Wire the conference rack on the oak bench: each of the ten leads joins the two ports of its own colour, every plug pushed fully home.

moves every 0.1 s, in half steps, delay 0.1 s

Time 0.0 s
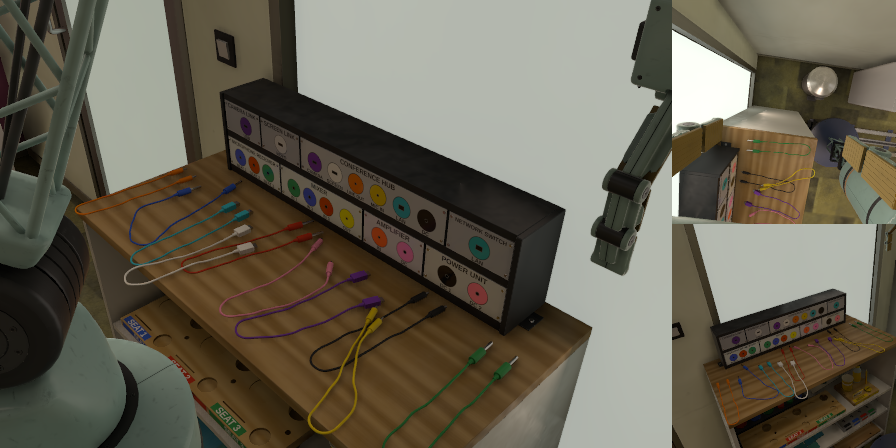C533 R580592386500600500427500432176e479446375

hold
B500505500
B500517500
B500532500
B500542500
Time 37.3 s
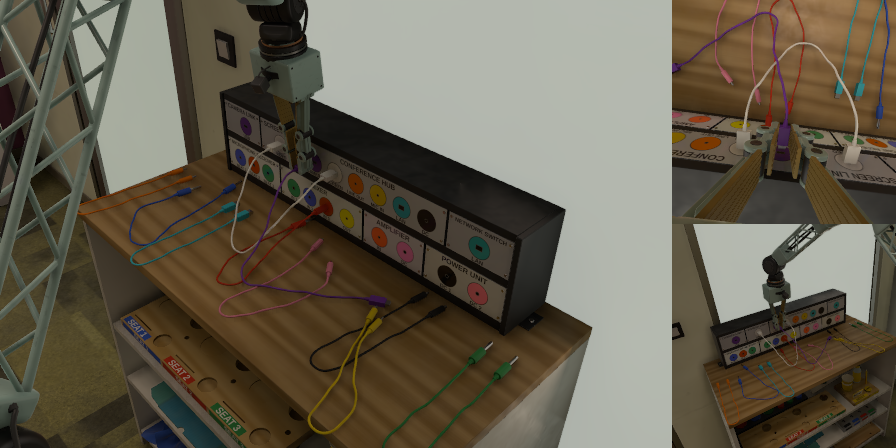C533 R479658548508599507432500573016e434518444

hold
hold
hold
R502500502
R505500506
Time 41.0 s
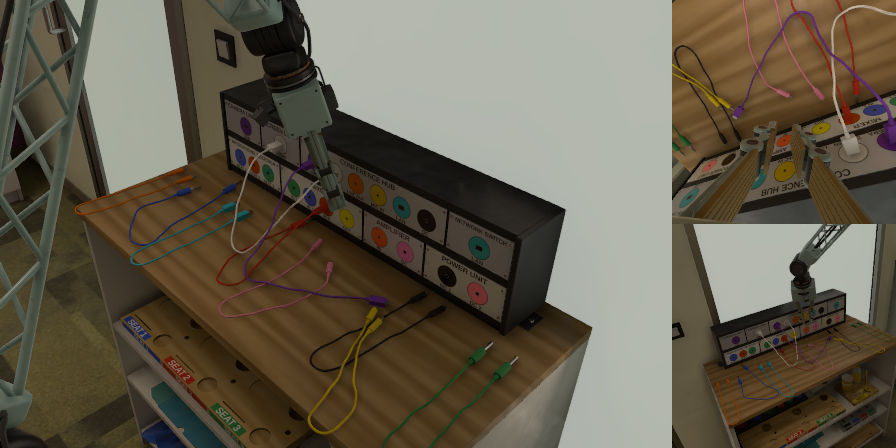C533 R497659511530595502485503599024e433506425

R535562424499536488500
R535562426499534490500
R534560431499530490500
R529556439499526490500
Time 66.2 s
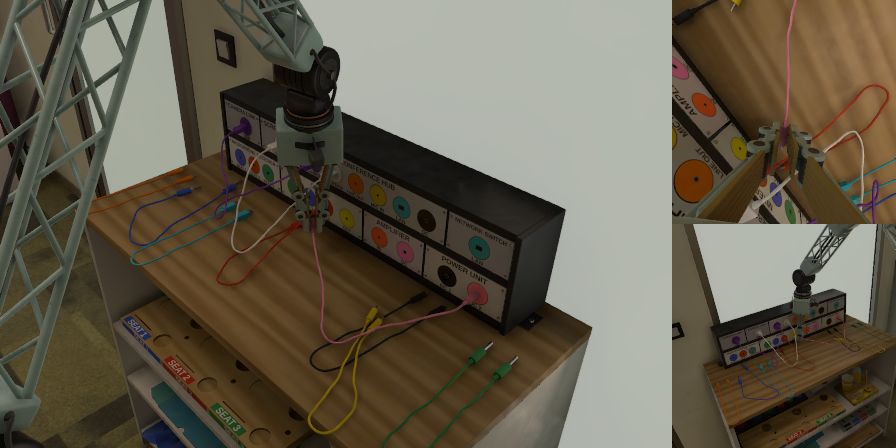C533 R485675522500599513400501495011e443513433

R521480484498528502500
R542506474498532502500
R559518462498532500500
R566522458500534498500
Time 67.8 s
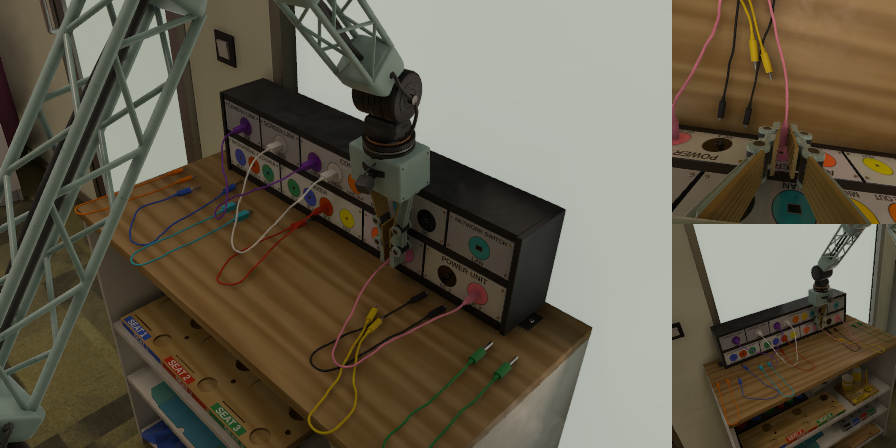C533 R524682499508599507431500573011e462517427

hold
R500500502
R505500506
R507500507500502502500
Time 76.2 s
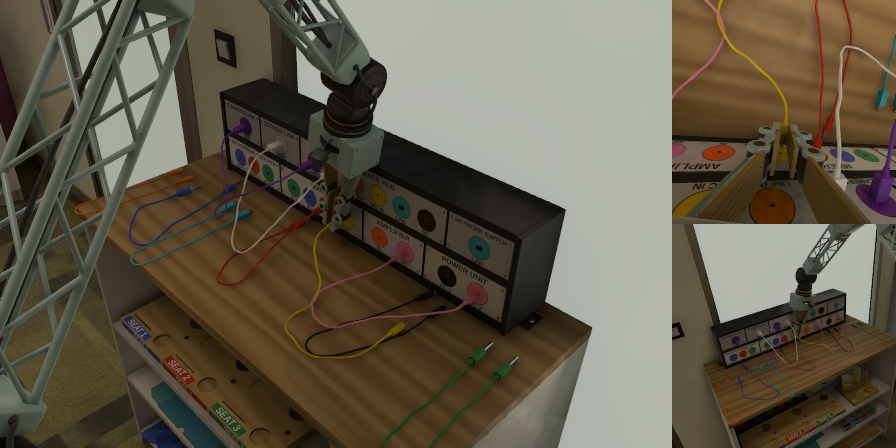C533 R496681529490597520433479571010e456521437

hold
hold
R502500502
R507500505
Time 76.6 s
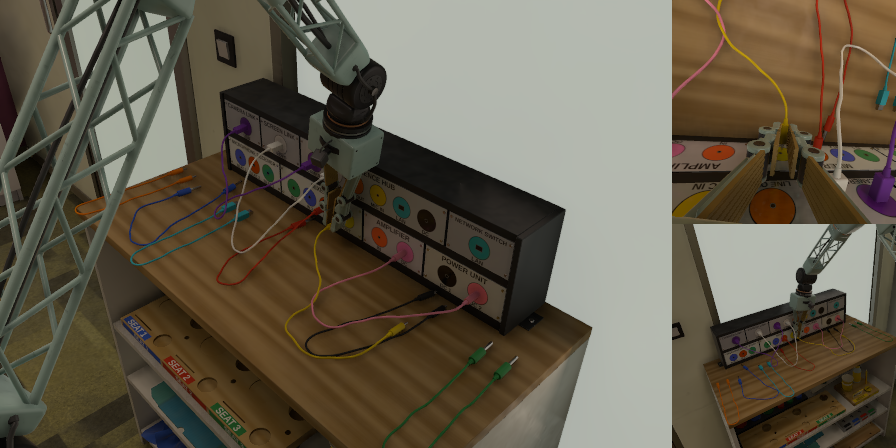C533 R496681529490597520433478571010e456521437

R509500507
R509500507
R511500511502502498500
R518500518504502498500
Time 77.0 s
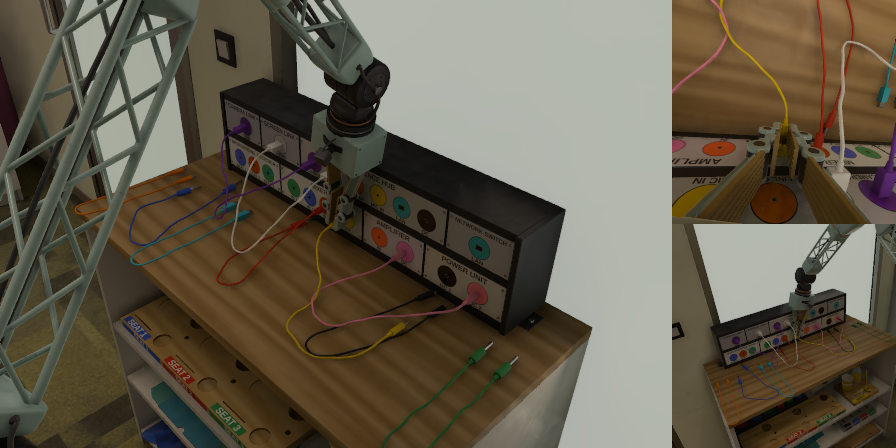C533 R498681530490597520433478571010e457522438

R522500522506502495500
R524500526
R524500526507502493500
R520500522
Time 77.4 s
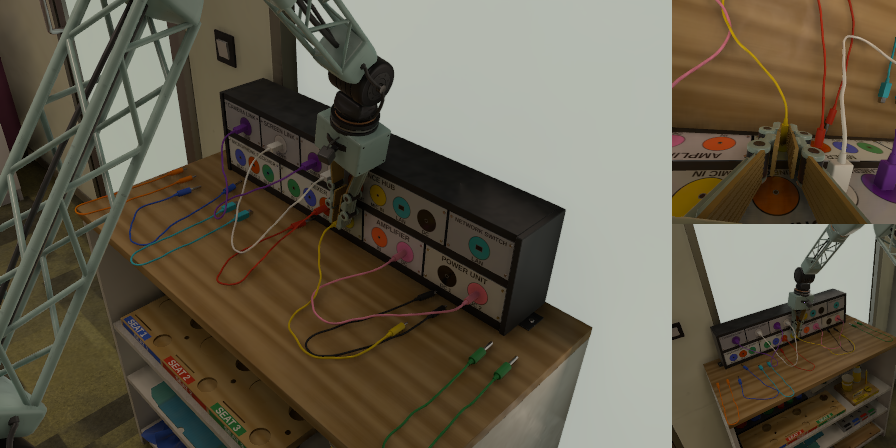C533 R500681531490597520434478572010e458524440

R507500509504500496500
R498500498502500498500
R496500496502500500500
hold
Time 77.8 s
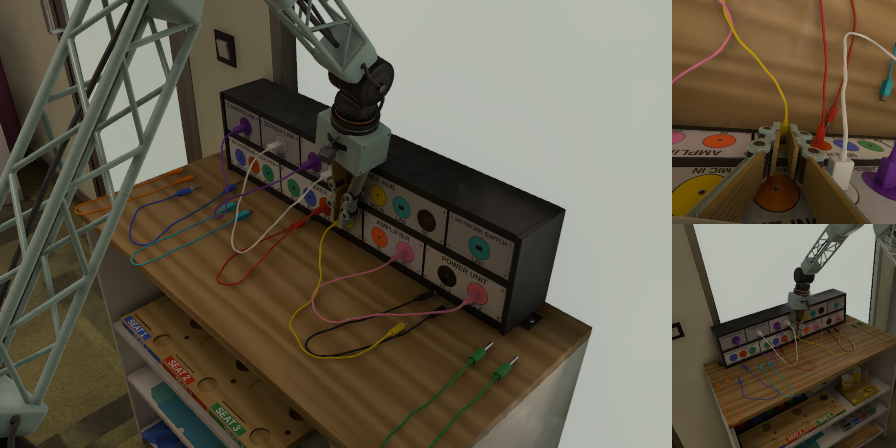C533 R500681532491597521433479571010e457523439

hold
R498498498496500500511
hold
hold
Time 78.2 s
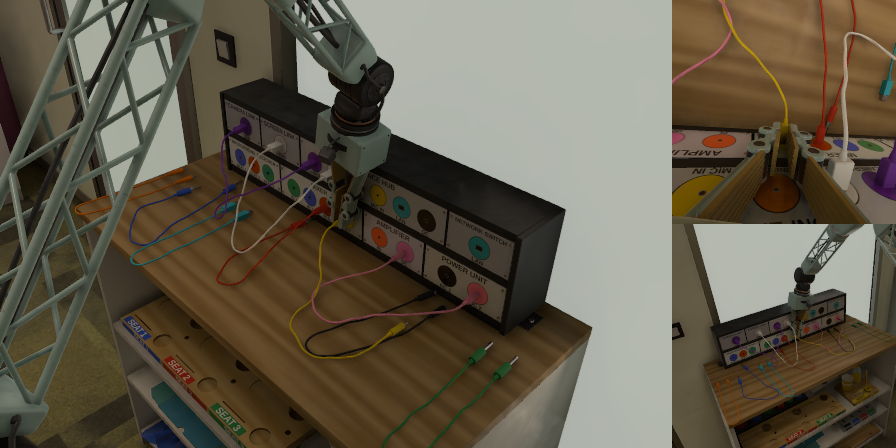C533 R500681532490597520433478571010e458523439

hold
R500498498
R499484494
R499462488
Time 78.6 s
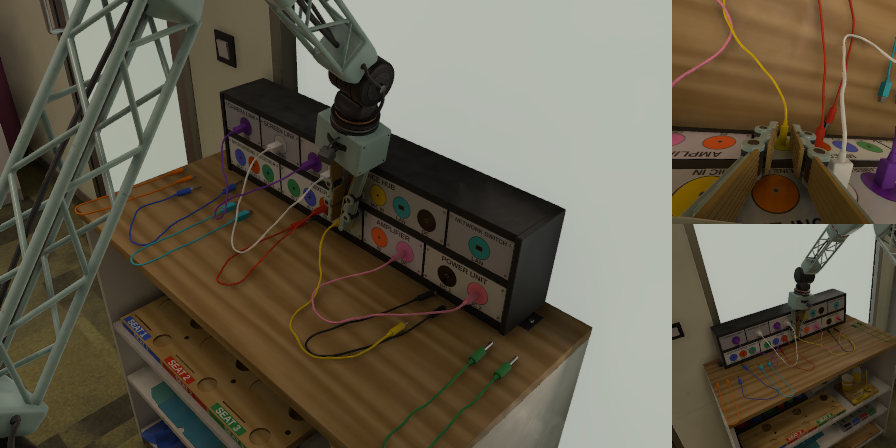C533 R500681531490597520433478571021e458523439

R498436478
R497420470500500498500
R499424450496500496500
R506442431491500495500
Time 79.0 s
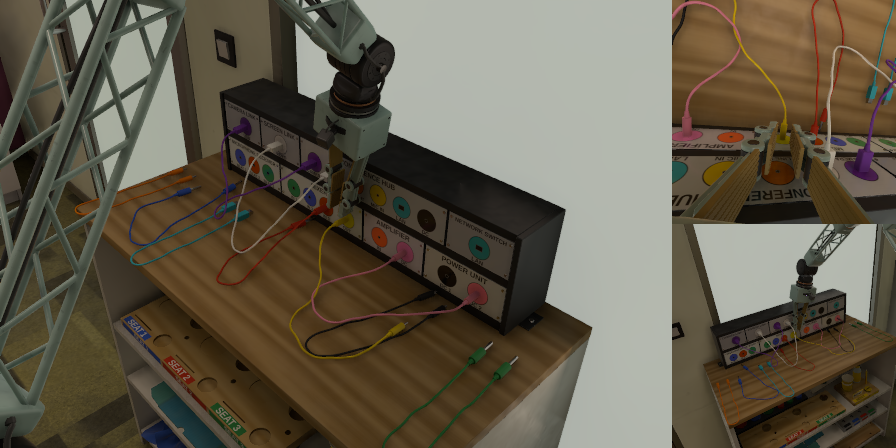C533 R499668527491597521433478571021e453516431

R512478417491500495500
R515510406492500497500
R519528402492500497500
R517530402491500495500
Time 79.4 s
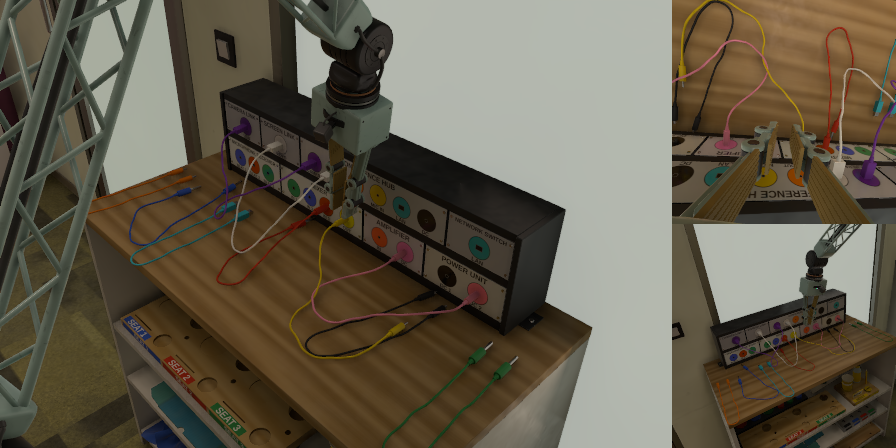C533 R501662509494598517433484572022e449508419

R517532404491502495500
R519532404491502495500
R519534402489500495500
R517532402489500495500
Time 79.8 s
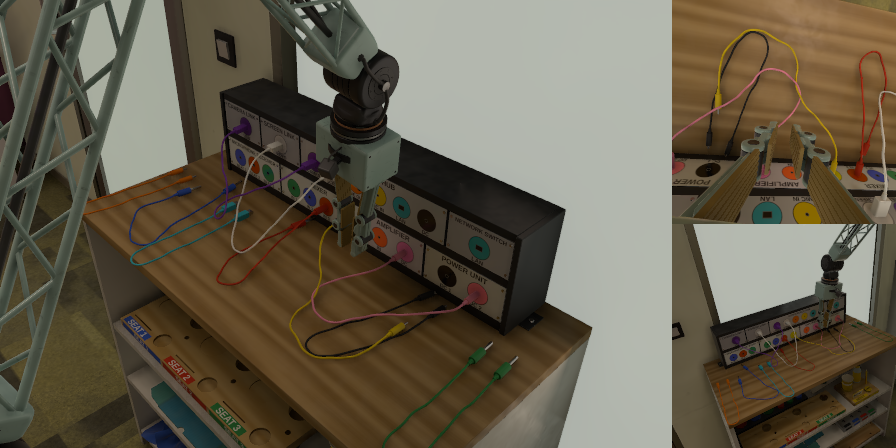C533 R505669488498599514433488573021e450504411

R517532402489500495500
R517532402491502493500
R520534408491502493500
R519532418491500495500
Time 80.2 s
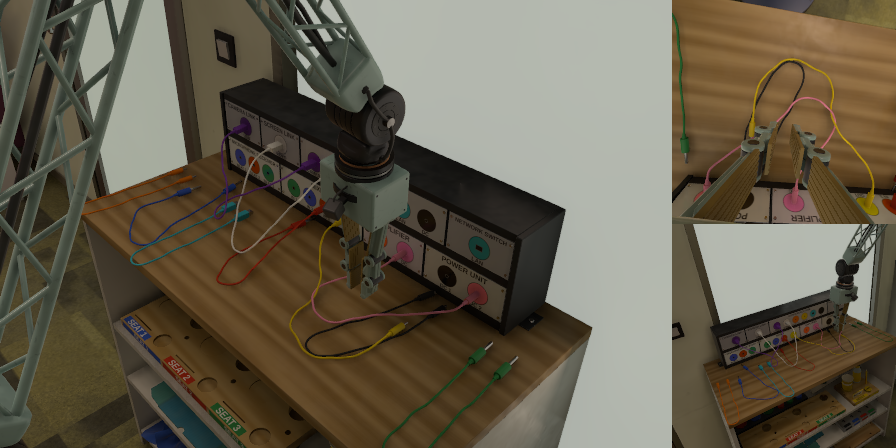C533 R509675467501599510433494574022e452502404

R517530442492500497500
R513524469492500497500
R509516487
hold
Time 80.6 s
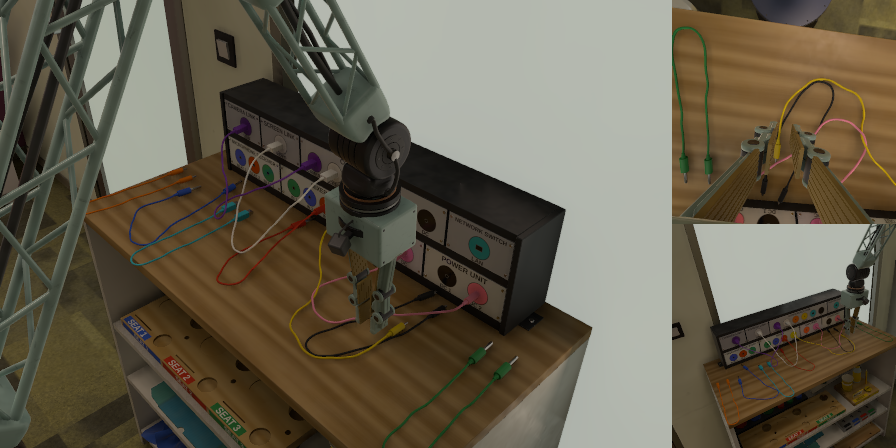C533 R512681454504600507433498574022e456503401

hold
R500500502498502498500
hold
hold
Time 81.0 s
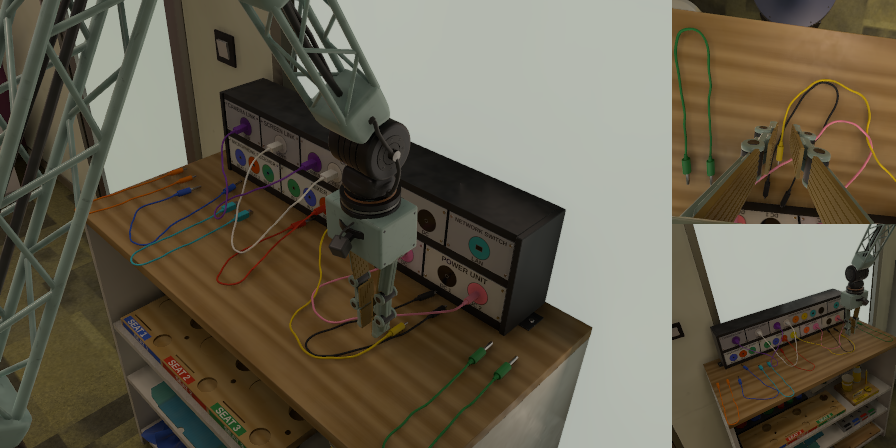C533 R513682453505600505433500574022e456503402

R511514509500498500500
R524530520500496500500
R533544527500496500500
R535544531500496500500
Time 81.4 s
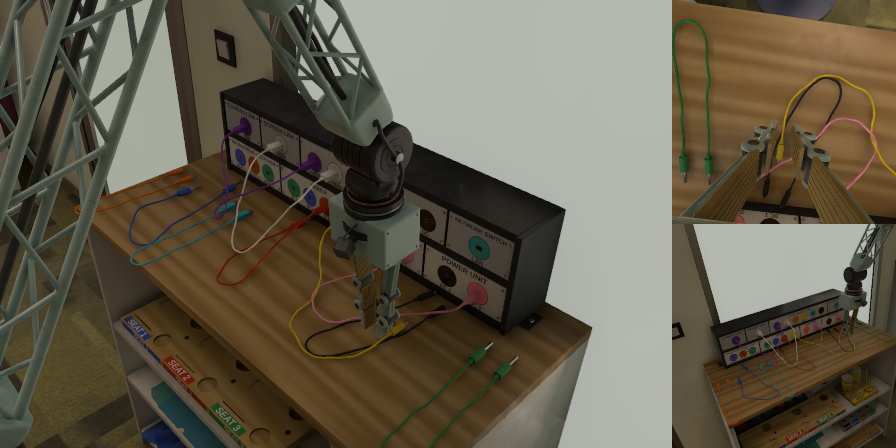C533 R515685456505600505432500573022e459506405

R528536525
R520526516
R513512513
R516502517
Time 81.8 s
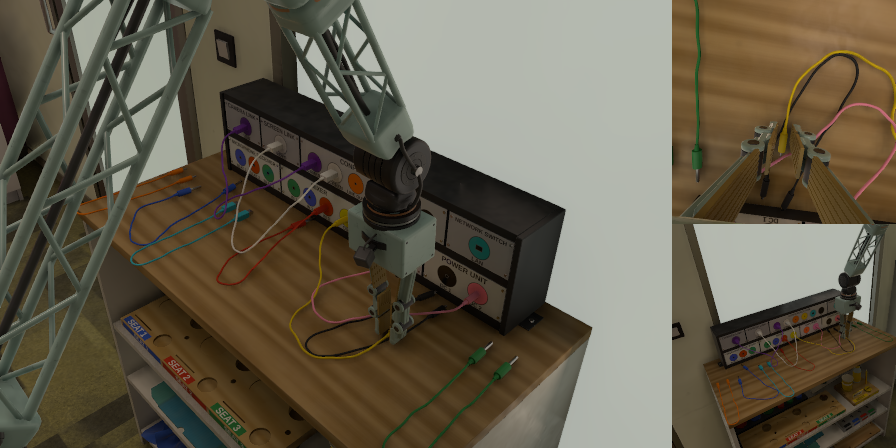C533 R521693461504600504431500572021e467512413

hold
hold
R500500500
R500500500500500500478
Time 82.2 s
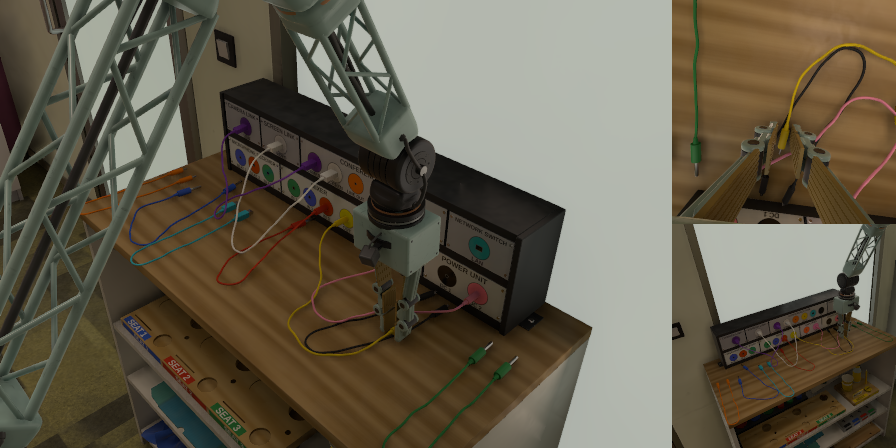C533 R523694463504600504431500572021e468513413

R500500500500500500500
hold
hold
hold
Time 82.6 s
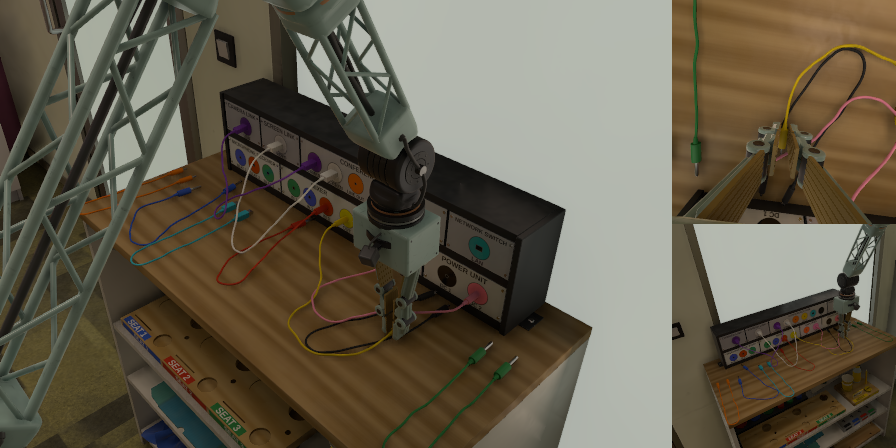C533 R523694463505600504431500572011e468513413

hold
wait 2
R491498491
R480494482
R478486480
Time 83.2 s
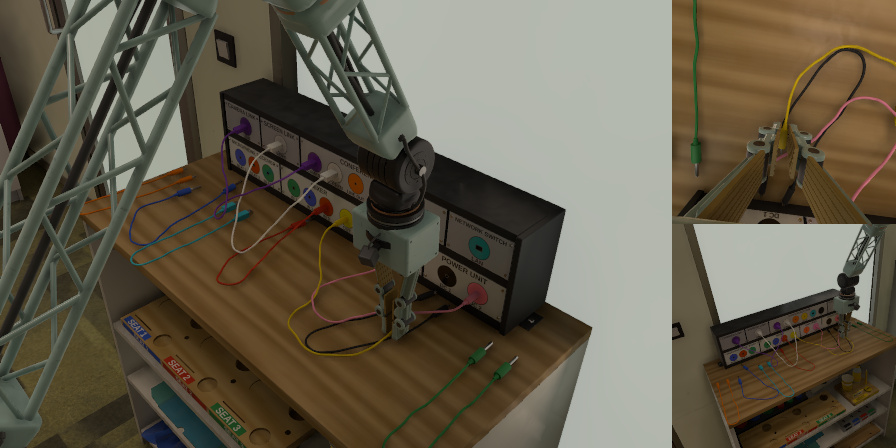C533 R523694462505600504431500572010e468513413

R482480484
R476464476
R470446479
R473436517
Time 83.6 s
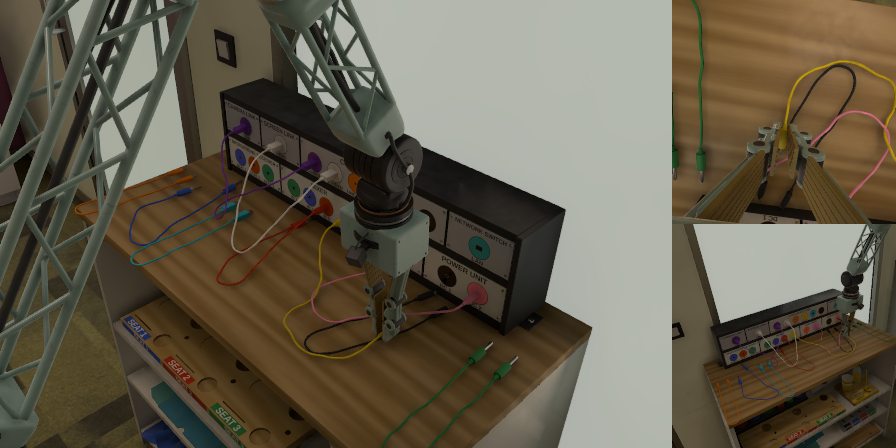C533 R518689458505600505431500572011e462508408

R482440564
R484448592
R485452602
R485456604
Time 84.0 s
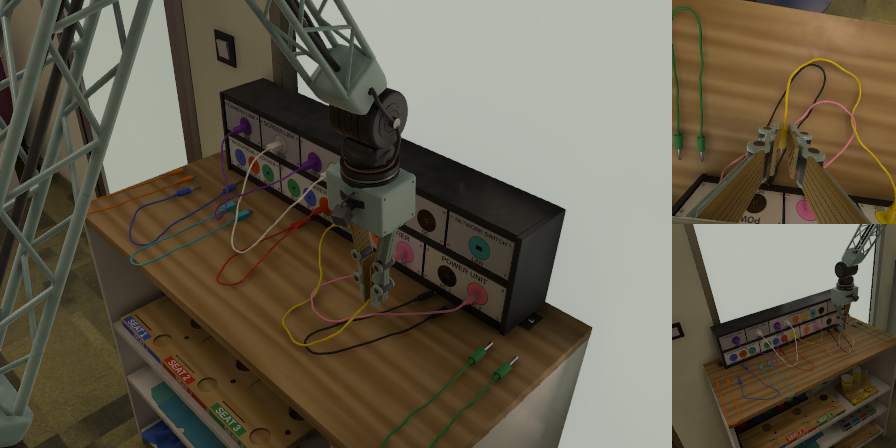C533 R513675468505600504431501572011e453504408

R483456604
R483454602
R483456602
R487460600
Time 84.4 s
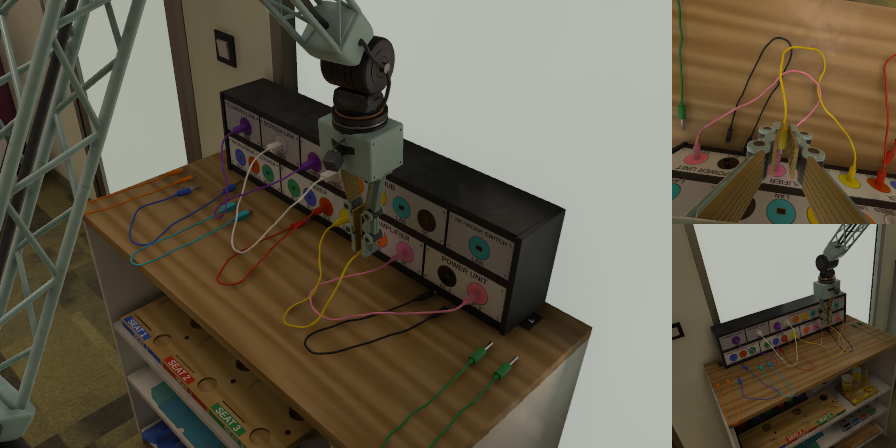C533 R510665490505600503431501572011e449506416

R491466595
R501478572
R510492547
R510498523
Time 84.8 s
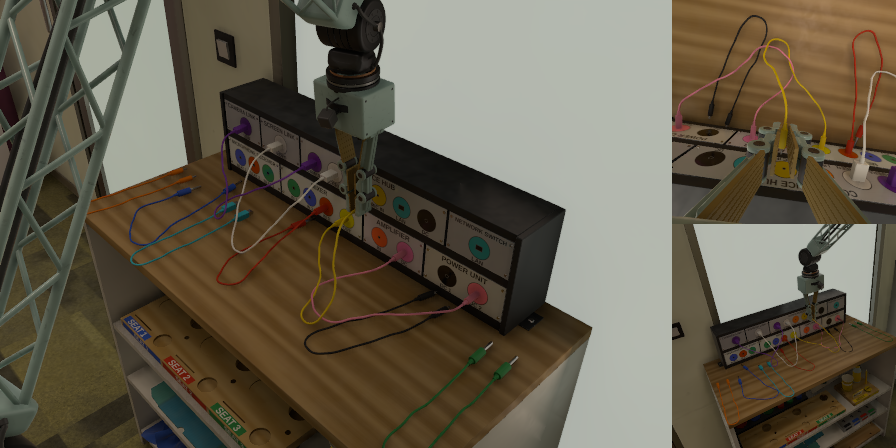C533 R508658509505600503431502572011e448510424

hold
R500502500
hold
hold
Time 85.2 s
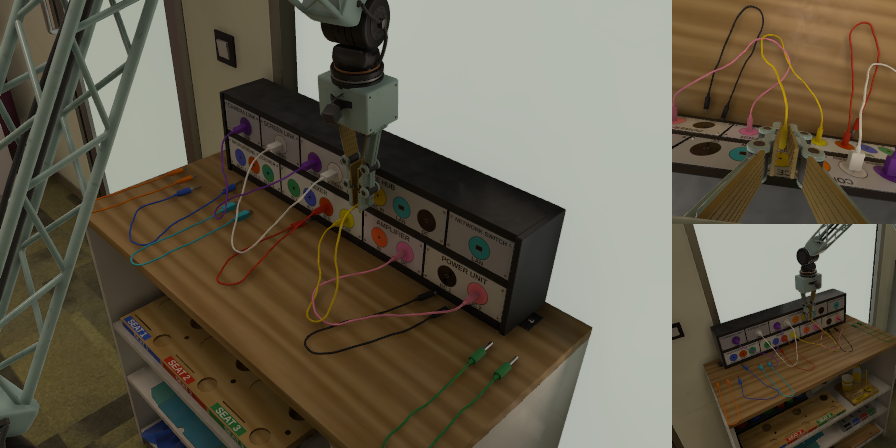C533 R509657512505600505431500572011e449511425

hold
R503498506
R507498509
R509498507
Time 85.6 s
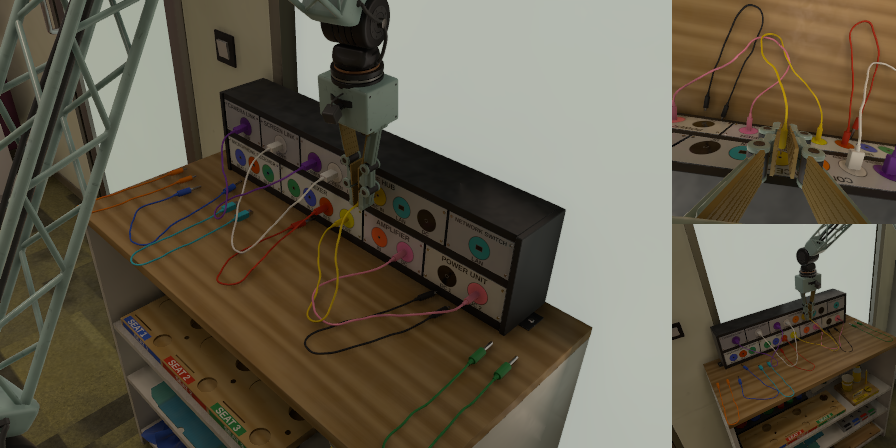C533 R509657513505600505431500572011e449511425

R509500507
R511500513
R518500518504500498500
R524500524506500495500
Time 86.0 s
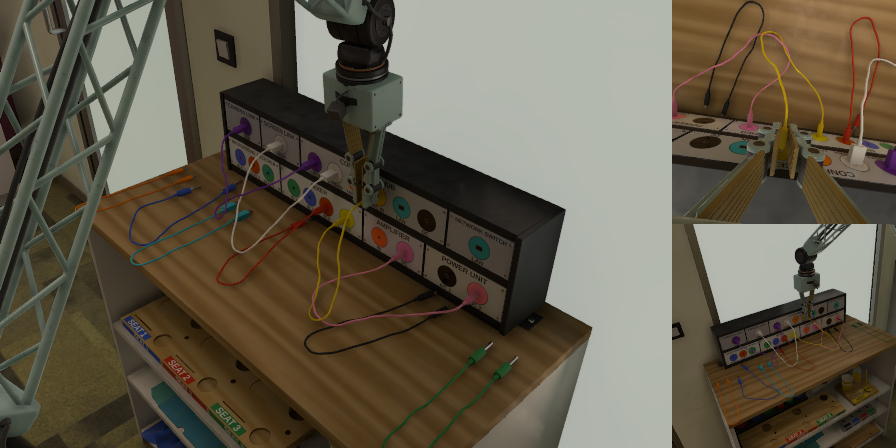C533 R511657514504600504431500573011e450512427

R526500526505500493500
R524500526507500493500
hold
R511500513506500497500
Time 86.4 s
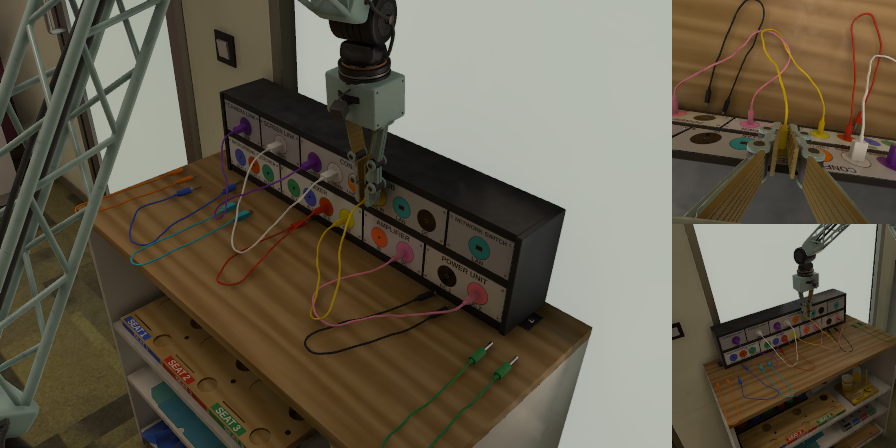C533 R512657515504600504431500573011e451514429

R500500502502500498500
R498500500
hold
hold
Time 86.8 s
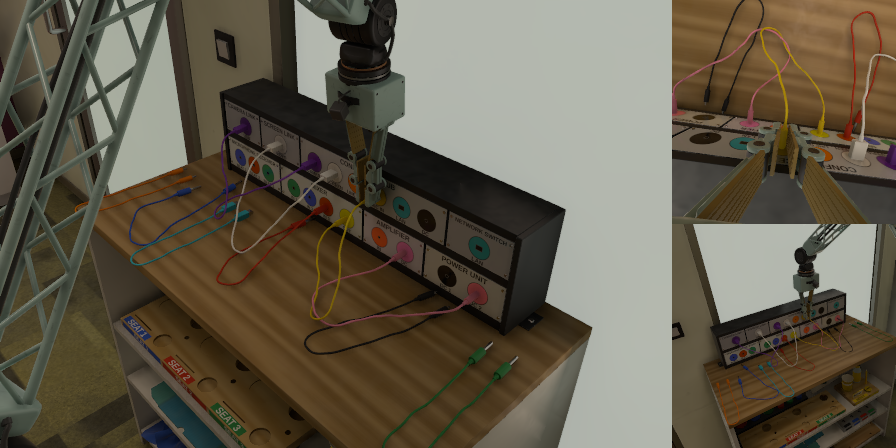C533 R512657515505600505431500573011e451513428

R511500509502500498500
R518500516504500496500
R526500526507500493500
R531500531
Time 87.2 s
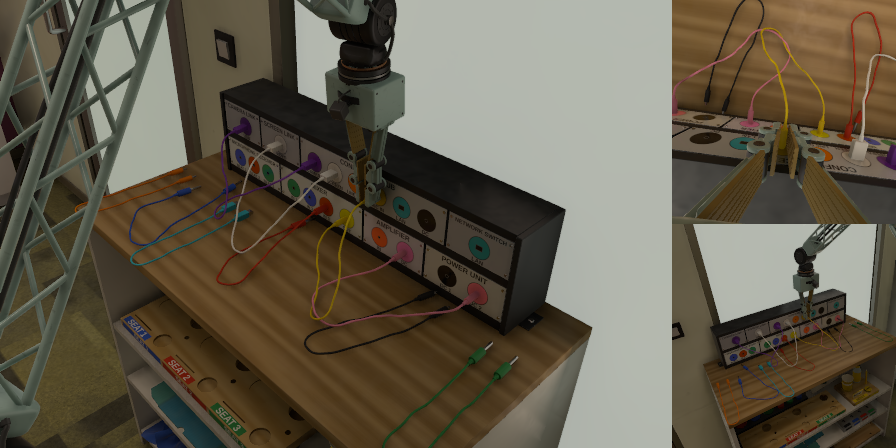C533 R512657515505600504431501573011e451513428

R531500531
R529500529509498491500
R502504504500500500500 B500500500
hold
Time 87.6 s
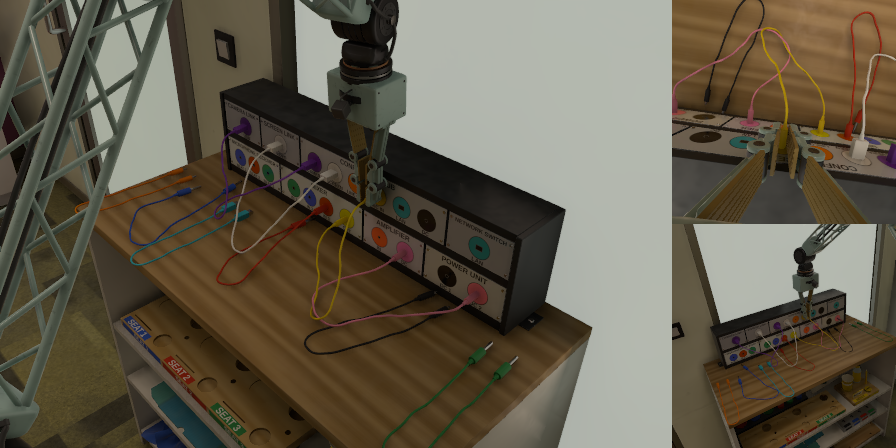C533 R513657516504600504431500573011e452514429

hold
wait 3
R502502502
R502502500
R500502498
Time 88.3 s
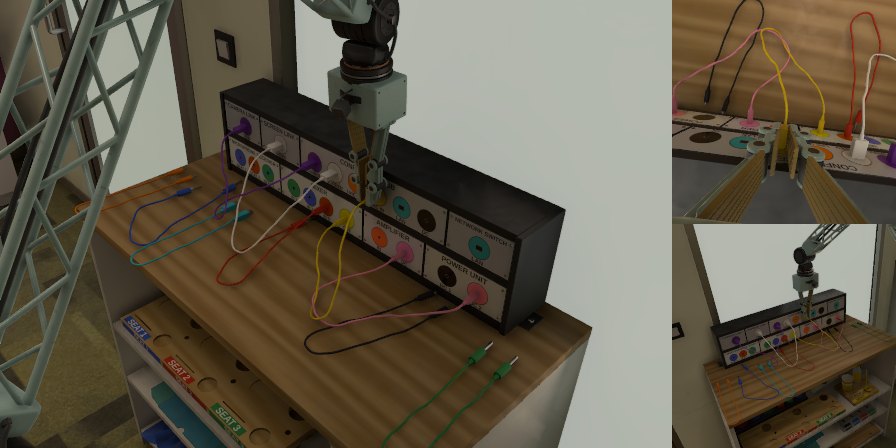C533 R513657516504600503432500573011e452514429

hold
R498500496502500500500
hold
R498500496500500500500
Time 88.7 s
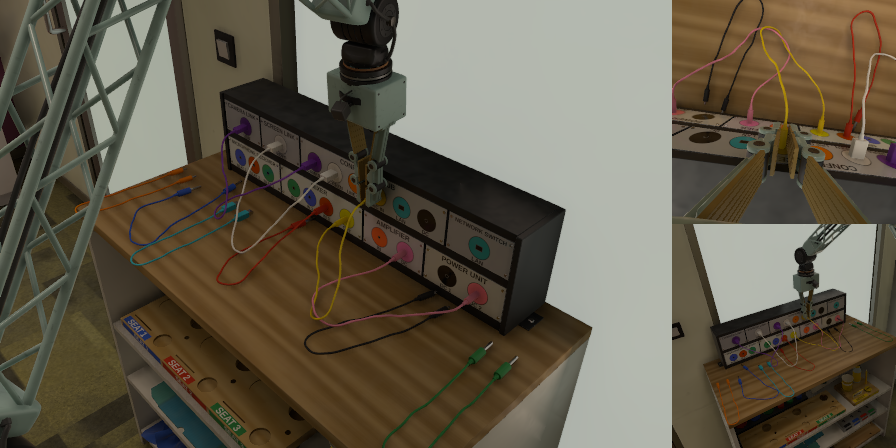C533 R513657516505600505431499573011e451513428

hold
hold
R498500496498500500510
hold
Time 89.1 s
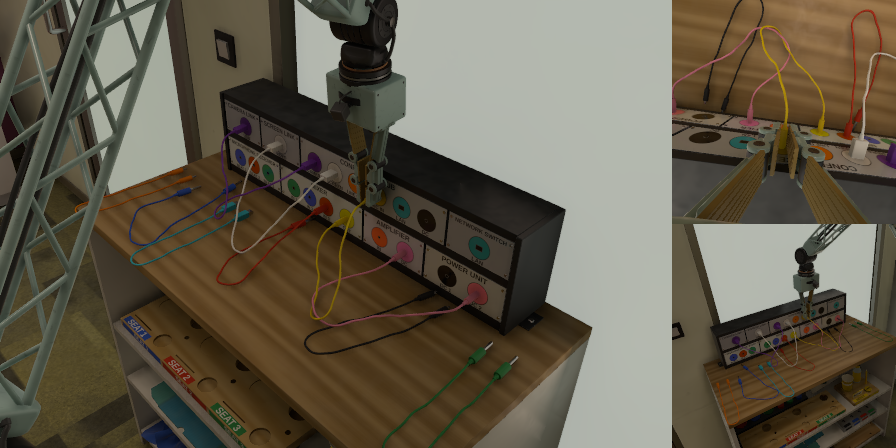C533 R513657516505600505431500573011e451513427

hold
hold
hold
hold
R498490498
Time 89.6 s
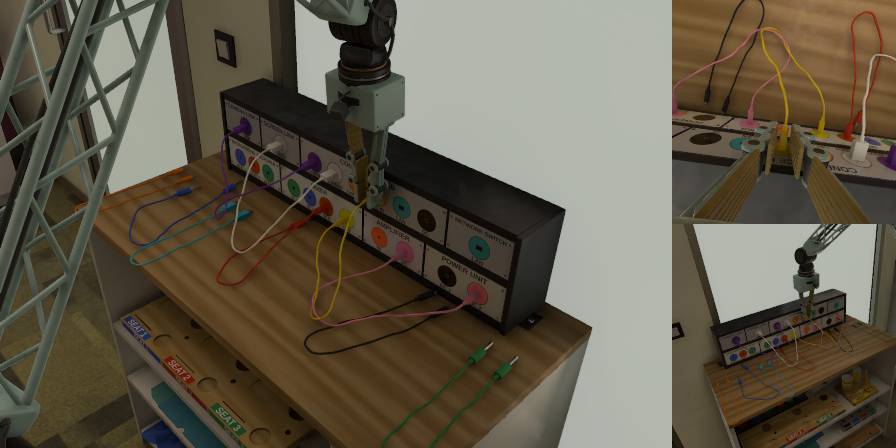C533 R513657515505600504431500573021e451513428

R495472494
R505460484502502498515
R523462466504504496500
R540486450506506495500
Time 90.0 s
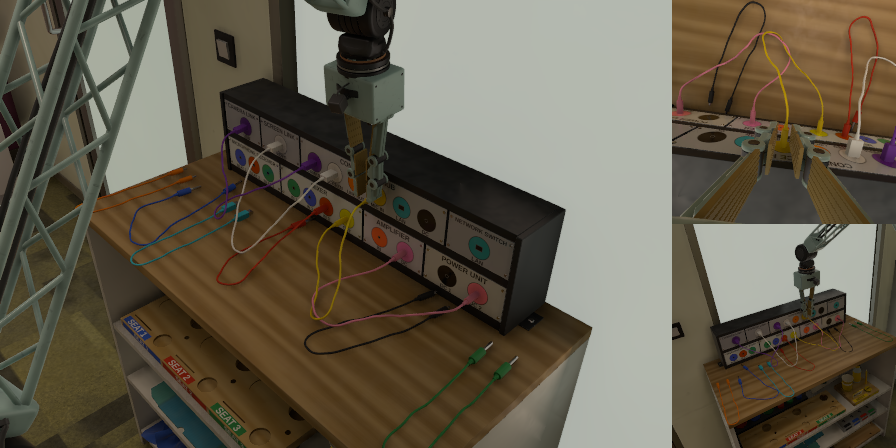C533 R513652513506600505432500573021e449510424

R551520439505508493500
R553552441505506493500
R549570445503506494500
R546574450503506494500
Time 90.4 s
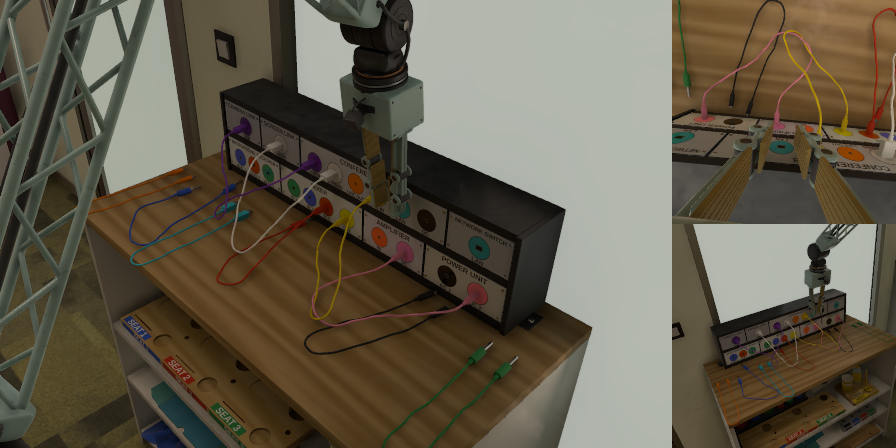C533 R522655501510599509435499576036e452507417

R542576452503506492500
R540576452503506492500
R536572456503506494500
R531562465501504494500
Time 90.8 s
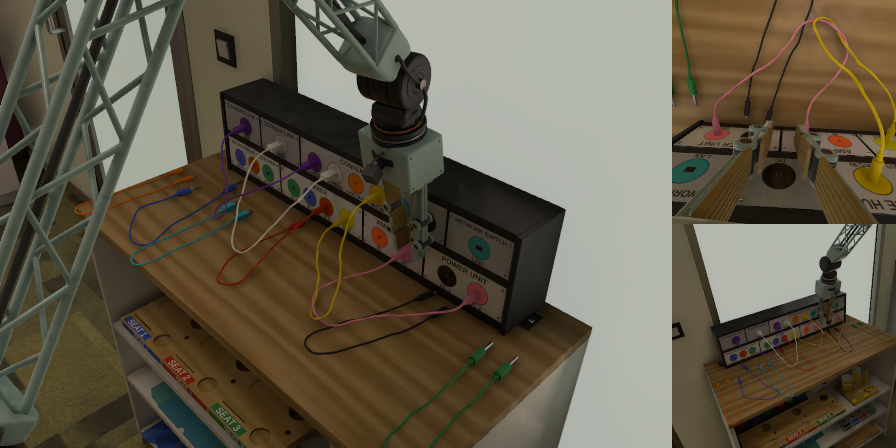C533 R532672490514598512439499579036e459510416

R520546478501504494500
R509526491
R504510498
hold
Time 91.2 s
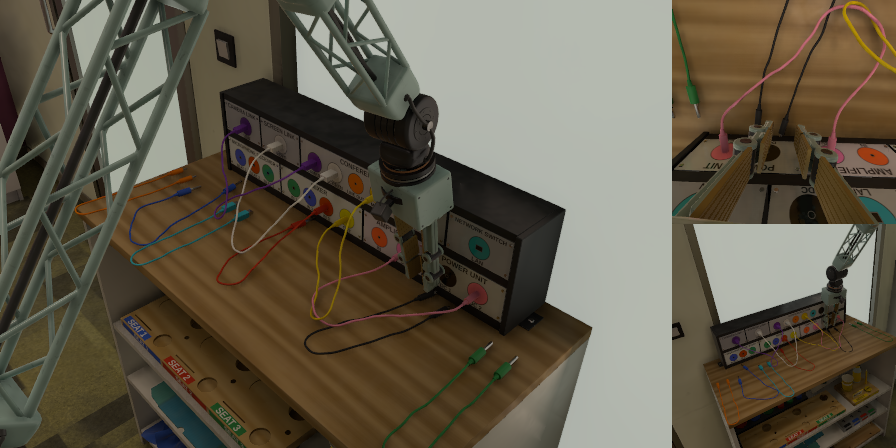C533 R537683485518598513441500581036e465514417

hold
R502514502
R504528504
R505540506
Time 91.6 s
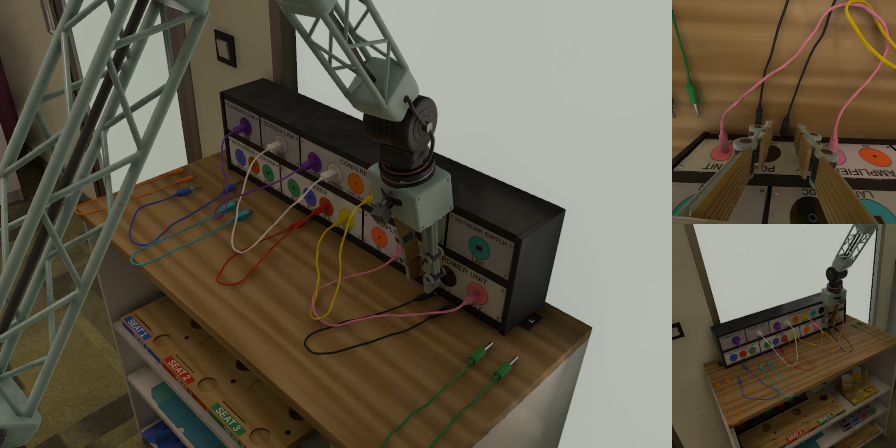C533 R537684485518597513441500581036e466514418

R505542506
R504536504
R502524502
R500510500
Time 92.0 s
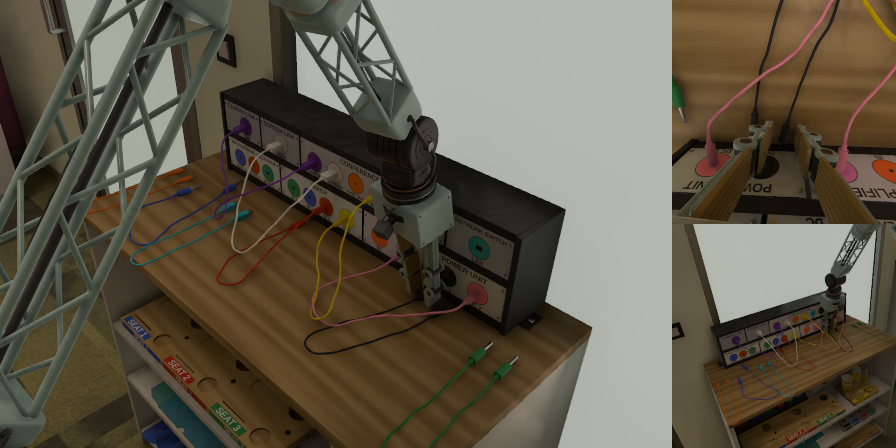C533 R538693486518598513441500581036e470519422

R500504500
hold
R500504500500500500464
hold
hold
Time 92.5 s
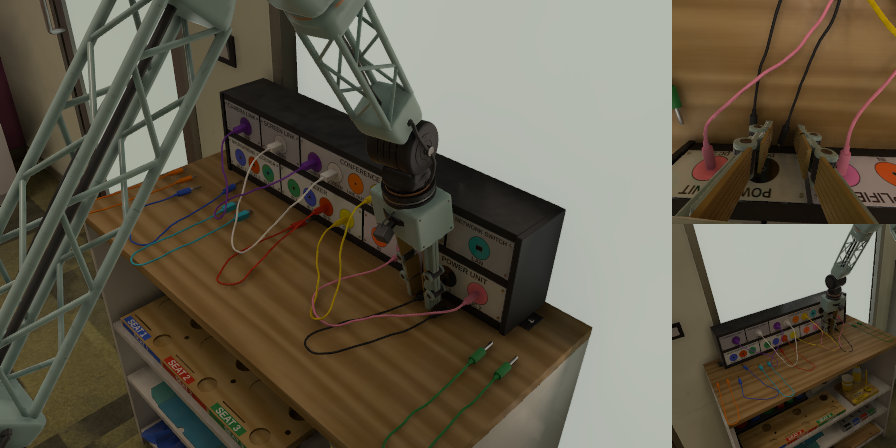C533 R538694486518598513441500581036e470520423

hold
hold
R500500500
hold
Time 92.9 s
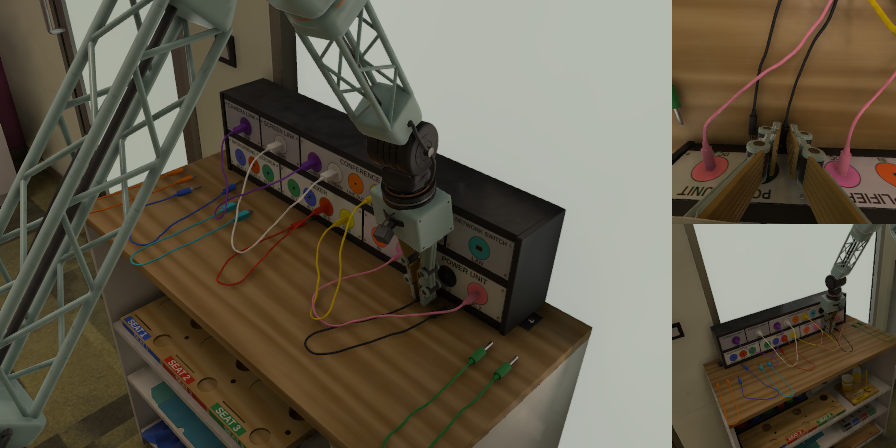C533 R538694486518598513441500581011e471520423

hold
R498482498
R494460497500498500500
R488432497500494500500
R482416502500490500500
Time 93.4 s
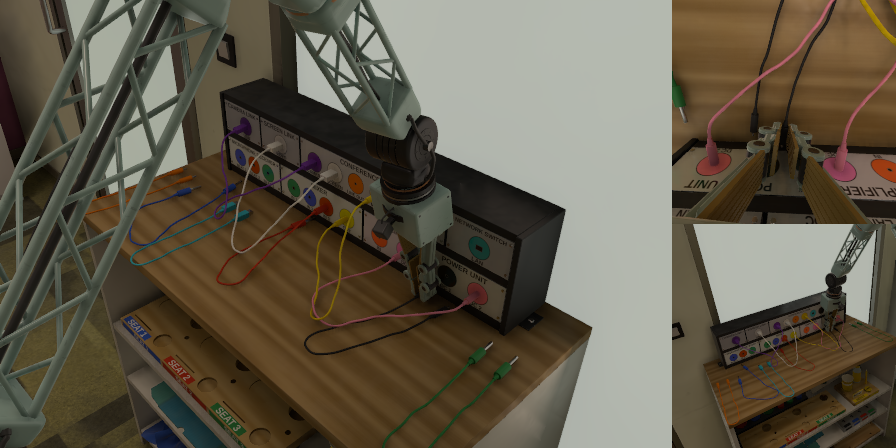C533 R538690486518597513440500580010e468517421

R476406506500490502500
R475406508498492502500
R475410510498492502500
R481420514498492502500
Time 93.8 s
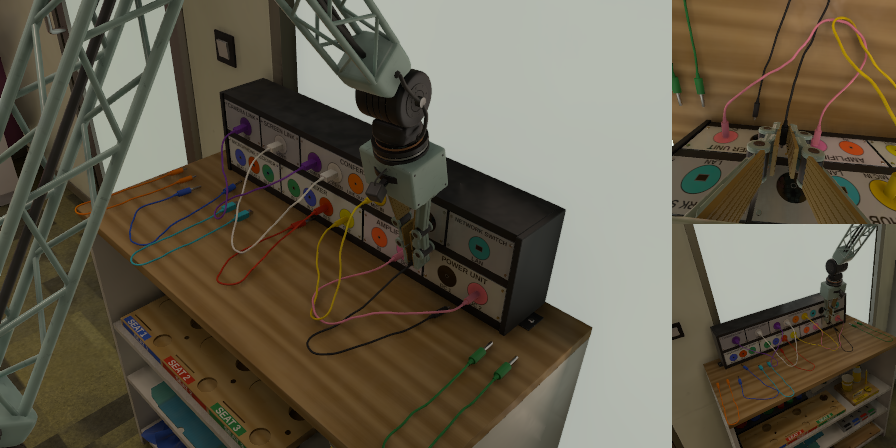C533 R533670487517597515435500576010e458508412

R495446516500492502500
R506474518500492502500
R507492511
hold
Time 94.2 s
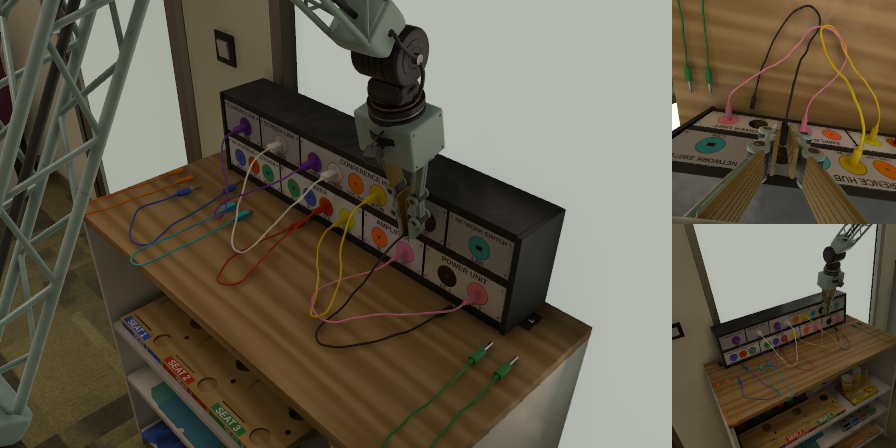C533 R531658490516598515431500572010e453504409

hold
R500502500
hold
hold
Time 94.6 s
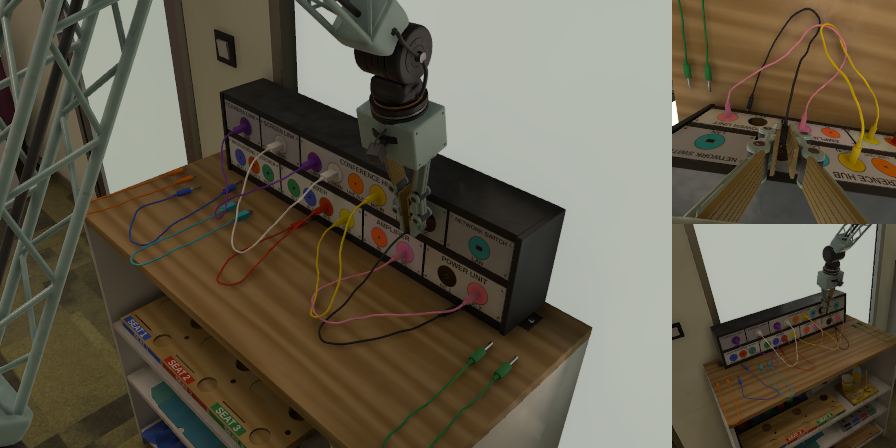C533 R531657490516598516430500572010e453504409

R504500504
R509500507
R509500509
R507500507
